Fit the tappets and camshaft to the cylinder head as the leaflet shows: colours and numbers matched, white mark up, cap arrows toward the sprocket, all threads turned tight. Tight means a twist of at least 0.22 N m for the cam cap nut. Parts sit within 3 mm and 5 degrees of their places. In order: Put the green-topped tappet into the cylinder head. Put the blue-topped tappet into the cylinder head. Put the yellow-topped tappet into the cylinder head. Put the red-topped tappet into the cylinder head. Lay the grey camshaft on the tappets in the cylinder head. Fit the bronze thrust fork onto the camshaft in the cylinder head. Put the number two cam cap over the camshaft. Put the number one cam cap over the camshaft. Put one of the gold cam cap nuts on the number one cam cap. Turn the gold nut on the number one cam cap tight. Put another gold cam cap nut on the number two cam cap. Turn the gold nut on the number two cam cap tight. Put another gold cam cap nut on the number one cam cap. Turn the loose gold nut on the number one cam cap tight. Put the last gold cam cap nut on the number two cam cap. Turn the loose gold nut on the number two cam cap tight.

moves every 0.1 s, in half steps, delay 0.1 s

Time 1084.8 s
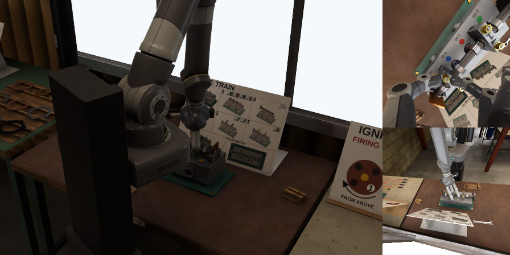C531 R501732614499598518493482598016t500479658i530624657m500518660r470619662e502569577

Rt500504500m500496500r500506494
R499500502500508500500t500505500m500495500
R499498502498512499500t500505500m500495500
R499498502t500500499m500495500
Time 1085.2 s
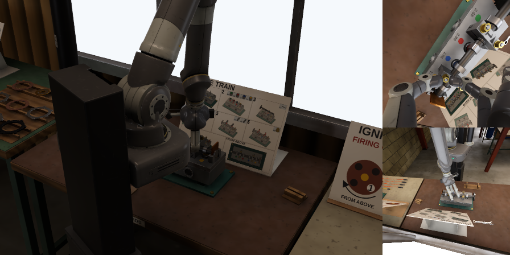C531 R500732614500598518498482598009t500482659i530624657m500514660r470624657e500568578

R501500503500498500500t500499499m500495500
Rm500495500
R500500500500502500500t500501499m500498499r500500501
R498502499500508500500t500504498i500496503m500496497r500498502
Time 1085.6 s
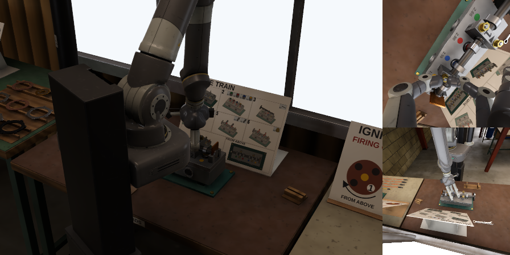C531 R501732615500598518498482598006t500481658i530624657m500511661r470625656e500568578

R499502497499516502500i500493506m500496497r500494505
R501500498499550502500t500504499i500493506m500495497r500493506
R500500500500584500500t500504499i500492506m500493497r500492506e468498519
R500500500501592498500i500492506m500492496r500492506
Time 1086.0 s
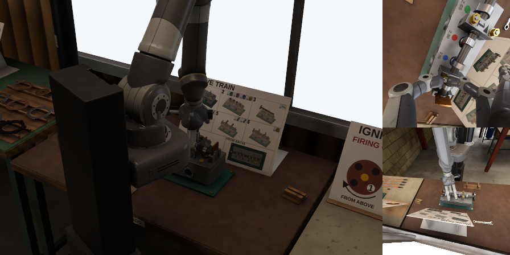C531 R501732614507598516542483589006t500482658i530615664m500512660r470616663e496568580

R500502500500584500500t500505498i500492506r500492506
R500502500500578500500i500492505m500491495r500492505e452500525
R500502500498572499500t500506497i500492505r500492505e464502521
R500502500498566499500i500492505r500492505
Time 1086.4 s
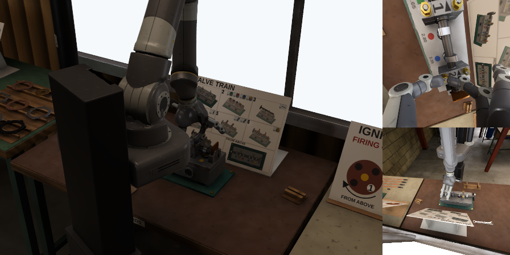C531 R501732614515598509584483551006t500483658i530606671m500512660r470607670e488568584

R502502501500568500500i500492505r500492505
R502502501500582500500r500492504
R502502501500598500500r500493503
R502502501500604500500
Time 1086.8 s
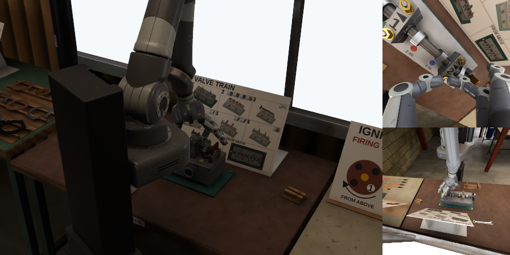C531 R501732614518598499598482497006t500483658i530599675m500512660r470598675e490569586

R502502501500598500500r500496502
R500502500502560501500
R500500500502520501500
hold
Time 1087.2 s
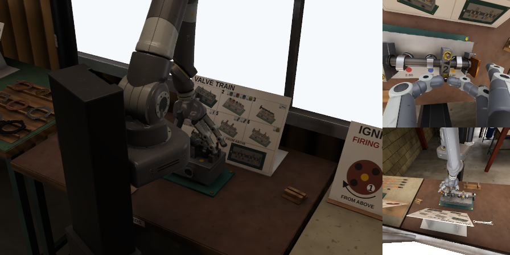C531 R501732614515599492586483452006t500483658i530599675m500512660r470595676e492571587

hold
R502502501500500500500t500504498m500493496
R502502501500494500500t500501499m500497499
R500502500500456500500t500499500m500501500e501498496
R500502500500412500500t500498500m500502500
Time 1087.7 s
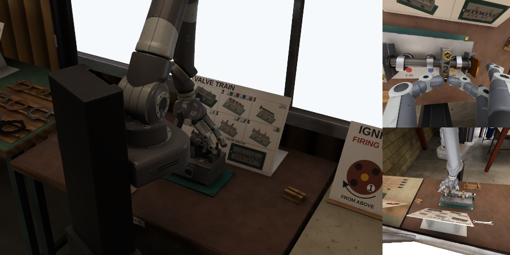C531 R501732614516599493589483457006t500483658i530599675m500512660r470594676e492571586

R500500500500392500500t500496500m500504500
R500500500500390500500t500496500m500504500
R498500499500406500500t500496500
R498500499500424500500t500499500i500512492m500503500r500515492e495494494
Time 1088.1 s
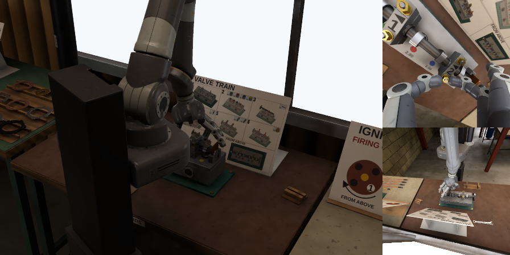C531 R501732614515599507590483540014t500478658i530599675m500516660r470594676e488569585

R500498500500432500500t500501500i500519488r500517491e522496486
R501500498500428500500i500520487r500517490
R503500499502422501500i500514489r500516489
R500500500502416501500i500507494r500514490
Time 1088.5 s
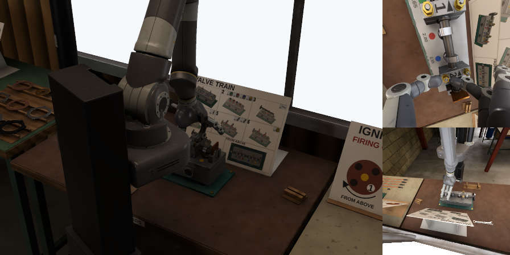C531 R501732614511599513560483578015t500479658i530618663m500518660r470612667e494568581

R500500500500406500500r500510492
R502500501500402500500i500503497
R503500499502438501500i500505496r500502498
R501500498502480501500r500504496
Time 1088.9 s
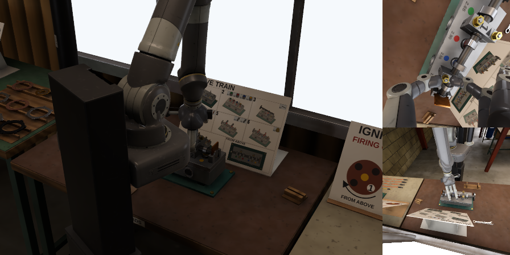C531 R500733614500599517497483598015t500479658i530620662m500518660r470621660e501569578

R500498500
Ri500504496
R499500502500500500500t500504500m500495500r500503497
R502500501500488500500t500505500
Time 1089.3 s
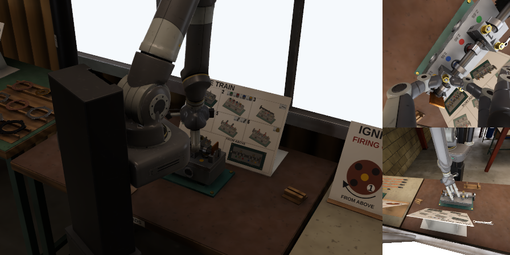C531 R500732614499598518493482598015t500479658i530622659m500518660r470622660e501569577

R502500501500480500500t500505500i500503497m500495500
Rt500504500m500494500
R501500503500500500500t500499500m500495500
R501500503500504500500t500500499m500497498
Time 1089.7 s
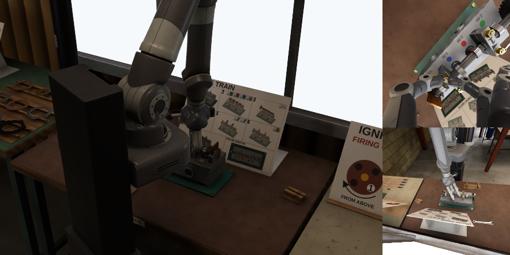C531 R500732614497598517484482597006t500483658i530621661m500513661r470621661e501569577

R501502503500506500500t500502497i500501499m500496496r500501499
R500502500500510500500i500499501m500497497r500499501
R500500500500520500500t500505498i500498502m500496498r500497502
R500500500500556500500i500497502m500495498r500497503
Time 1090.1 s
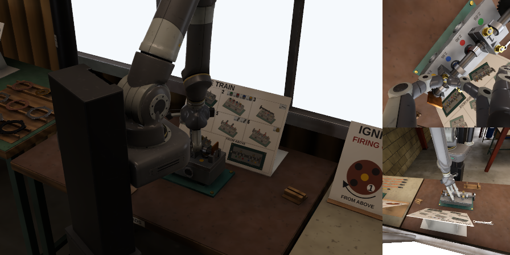C531 R500732615498598517491482598006t500482657i530619662m500512660r470619662e501569578

R500500500500590500500t500506498i500495503m500494497r500496503e472498517
R500500500500602500500i500495504m500493497r500492506e460498523
R499500502498600499500t500506497i500492505m500492496r500492506e460500523
R502500501500592500500i500492505m500491496r500492505e464502521
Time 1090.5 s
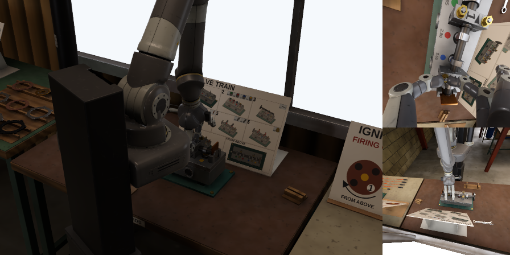C531 R501732614510598514559483579006t500483658i530613667m500512660r470611668e494568581

R502500501500588500500
R502500501500584500500i500492505r500496502
R502502501500592500500i500492505r500494503
R502502501500604500500i500492504r500493504
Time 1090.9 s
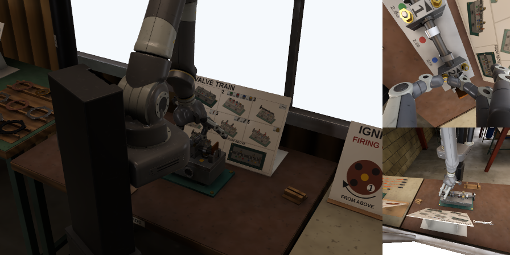C531 R501732614517598504596482523006t500482658i530603673m500511660r470605672e491569585

R502502501500610500500
R502502501499606502500r500495502
R502502501499568502500i500497501
R502502501500524500500
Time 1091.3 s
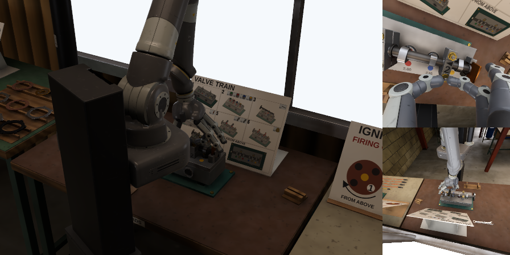C531 R501732614515598491587483454006t500482658i530597675m500511660r470597675e494571586

Rr500497501
hold
hold
hold
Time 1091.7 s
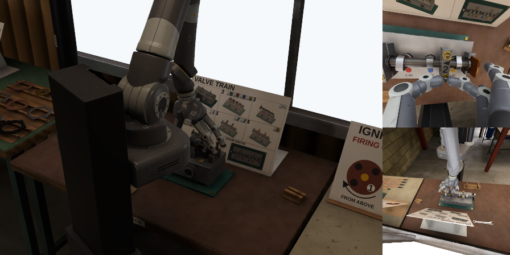C531 R501732614515598491586482453006t500482658i530595676m500511661r470595676e494571587

R500500500500500500500
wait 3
R502500501500502500500t500505497m500494496
R502502501500496500500t500502499m500498499
R500502500502456501500t500499500m500501500
